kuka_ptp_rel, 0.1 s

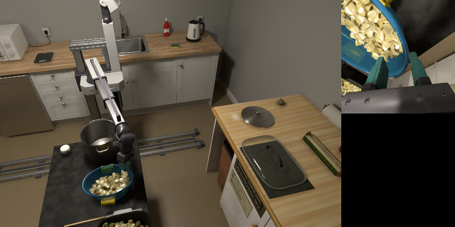R joints -13 232 232 -14 -81 -32, 927 158 994, 20 -20 -96, -70 66 -28, 43. Torso joints 700. Base. Camera 1758 237 2107, -73 17 -67, 23 97 0

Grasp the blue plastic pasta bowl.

SET_torso({t1 -2.1})
